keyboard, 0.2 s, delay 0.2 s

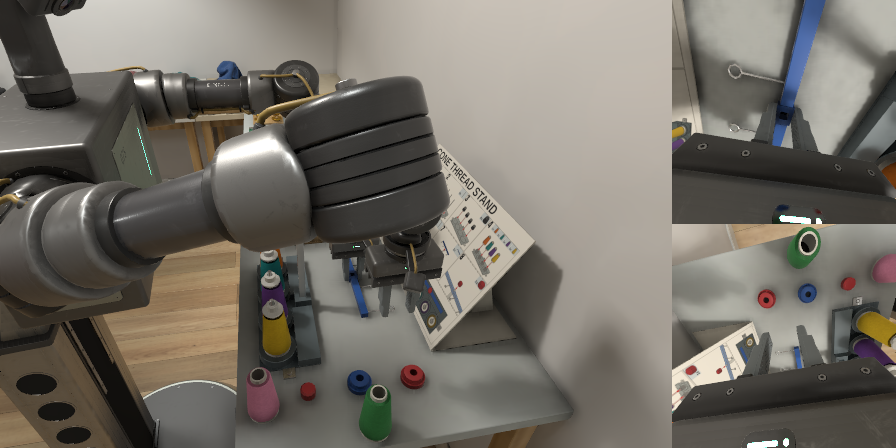R 106 493 466, 0 100 0, -98 0 -21, 36. L 45 660 730, 0 100 0, -98 0 -18, 22. Base. Camera 675, 0 57 82, 100 -1 0

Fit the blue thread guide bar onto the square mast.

L> r17 x22
